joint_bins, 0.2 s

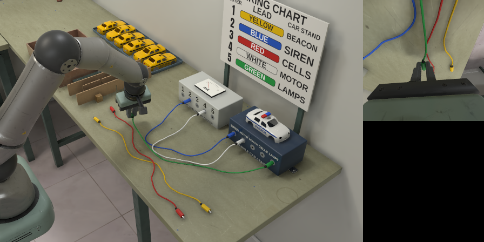R joints 35 32 46 113 -2 38 -75, 517 94 53, 6 36 -93, -99 15 0, 12. Torso joints 418. Camera -21 -924 919, 47 63 -62, 80 -60 0

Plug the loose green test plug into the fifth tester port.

131 114 126 126 138 131 146 0 128
